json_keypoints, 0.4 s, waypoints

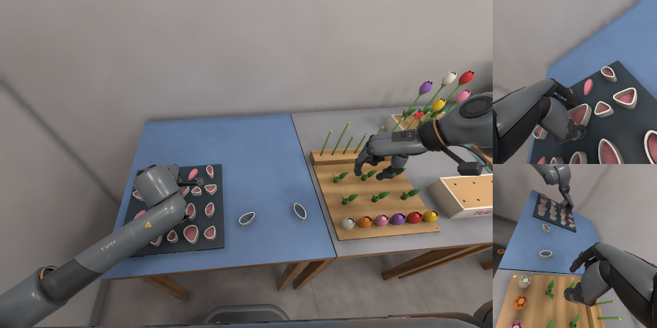R 436 -322 174, -2 0 -100, 45 89 0, 19, tips 16 22 124, 26 71 125, 6 44 75, -13 40 67. L 483 198 35, -1 1 -100, -95 -30 0, 21, tips 17 -20 124, 26 -71 125, 6 -44 65, -13 -42 58. Base. Head -2 52. Camera 125 -2 618, 61 -2 -79, -3 -100 0
{"right": {"points": [437.7, -322.1, 293.6, 427.0, -339.1, 173.7, 444.8, -304.2, 173.6], "thumb": [16.2, 21.6, 123.8], "index": [25.7, 70.8, 125.3], "middle": [5.6, 43.7, 74.6], "ring": [-13.1, 40.2, 66.6]}, "left": {"points": [483.9, 197.0, 154.9, 463.5, 191.8, 35.0, 502.9, 204.2, 34.9], "thumb": [17.1, -19.6, 123.6], "index": [25.7, -70.7, 125.1], "middle": [5.6, -44.1, 64.7], "ring": [-13.5, -42.4, 58.2]}, "base": [0.0, 0.0, 0.000], "head": [-0.030, 0.909]}

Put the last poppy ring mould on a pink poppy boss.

{"right": {"points": [437.8, -322.4, 293.5, 427.0, -339.3, 173.6, 444.9, -304.3, 173.5], "thumb": [16.3, 21.2, 123.8], "index": [25.2, 70.9, 125.3], "middle": [5.6, 43.8, 73.9], "ring": [-13.2, 40.4, 66.4]}, "left": {"points": [483.9, 197.0, 155.0, 461.6, 191.2, 35.1, 504.8, 204.7, 34.9], "thumb": [16.9, -16.2, 123.6], "index": [25.7, -73.1, 125.1], "middle": [5.6, -44.1, 64.6], "ring": [-13.4, -42.4, 58.3]}, "head": [-0.033, 0.908]}
